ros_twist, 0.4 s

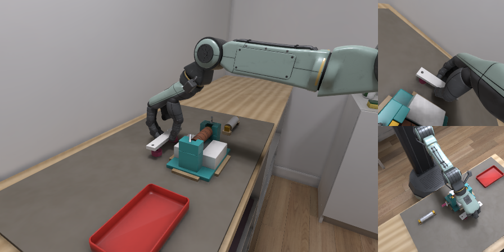R 832 -56 54, 0 0 -100, 100 2 0, 23, tips 19 35 148, 31 77 150, 8 77 149, -13 52 67. Camera 522 415 334, 41 -82 -41, -89 -46 2

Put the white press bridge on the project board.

twist: {linear: {x: 0.000, y: 0.000, z: -0.028}, angular: {x: 0.00, y: 0.01, z: 0.00}}
gripper: {position: 0.008}
thumb: {thumb_x: 0.000, thumb_y: 0.000, thumb_z: 0.000}
index: {index_x: 0.000, index_y: 0.000, index_z: 0.000}
middle: {middle_x: 0.000, middle_y: 0.000, middle_z: 0.000}
ring: {ring_x: 0.000, ring_y: 0.000, ring_z: 0.000}
